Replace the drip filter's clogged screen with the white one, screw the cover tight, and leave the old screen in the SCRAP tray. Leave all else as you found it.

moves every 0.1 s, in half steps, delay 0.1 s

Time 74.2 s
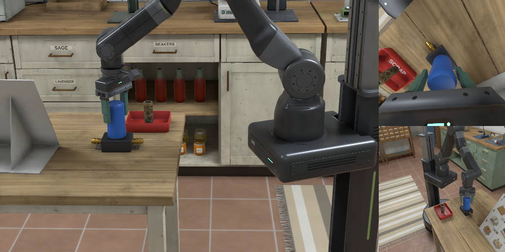C523 R441678686500600500452500412068e508556673

R501500502500390500500
R501500502500390500500
R503502503500388500500
R501502504500388500500
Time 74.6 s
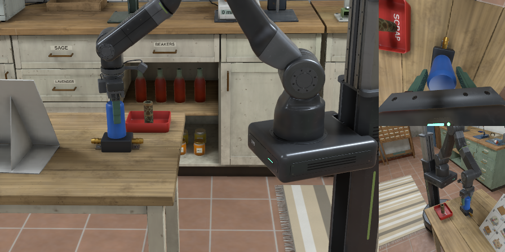C523 R441678686499600500532500405068e508556673

R501502504500390500500
R501502502500390500500
R501502502500390500500
R503500503500390500500
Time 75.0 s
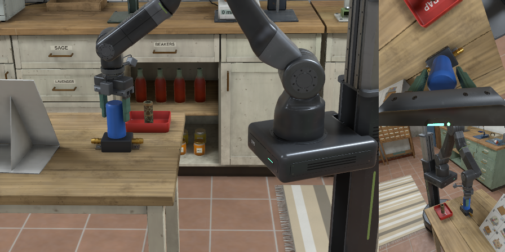C523 R441678686500600500591500459068e508556673

R501500504500390500500
R501502504500390500500
R501502502500388500500
R501502502500388500500
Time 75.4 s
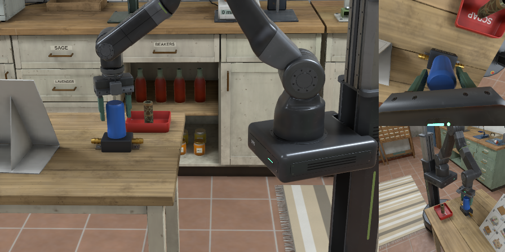C523 R441678686500600500592500539068e508556673

R503502503500394500500
R503502503500410500500
R501500504498432501500
R500500503498464501500
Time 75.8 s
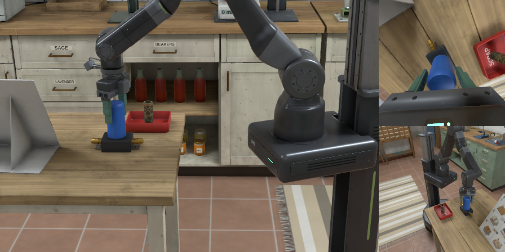C523 R441678686500600500533500594068e508556673

R500502503500488500500
R501502502
R503502503500500500460
R503500503500500500460
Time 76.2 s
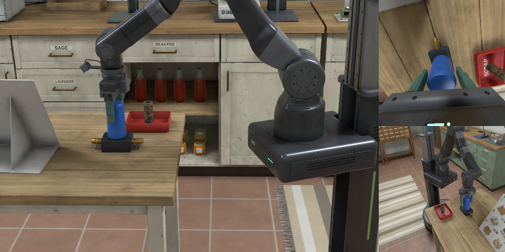C523 R440678686500600500523500597068e508556673

R503500503500500500460
R501502502498502501460
R501502504498502501490
R501502504500500500490
